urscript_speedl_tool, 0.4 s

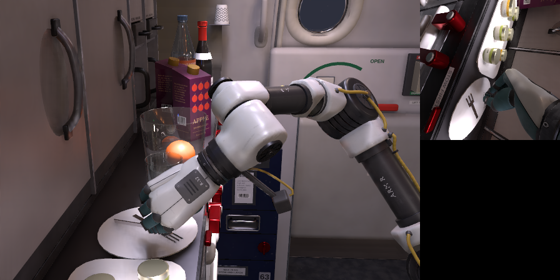R -87 347 578, -53 67 52, -57 17 -80, 0, tips 17 38 124, 17 50 125, 6 45 64, -10 42 57, -22 42 51. Camera 391, 0 33 94, 100 0 0

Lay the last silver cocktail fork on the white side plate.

speedl(in_tool([0.022, 0.010, 0.014, 0.03, 0.02, -0.04]), a=5)
rq_move(255)
set_thumb([-0.003, -0.028, 0.008])
set_index([-0.001, 0.013, 0.006])
set_middle([0.000, 0.000, 0.000])
set_ring([0.000, 0.000, 0.000])
set_little([0.000, 0.000, 0.000])
